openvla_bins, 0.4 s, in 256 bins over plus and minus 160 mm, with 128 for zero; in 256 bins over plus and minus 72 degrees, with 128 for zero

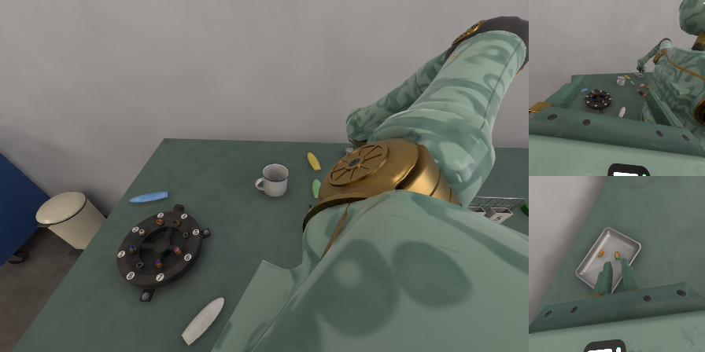R 388 -86 753, 53 30 79, 55 59 -59, 17. L -334 207 -39, 39 -59 71, 91 36 -20, 110. Base. Head -61 44. Camera 530, 0 -72 -69

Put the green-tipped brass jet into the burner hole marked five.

134 129 136 128 128 128 40 128 128 128 128 128 128 255 128 128 128 128 128
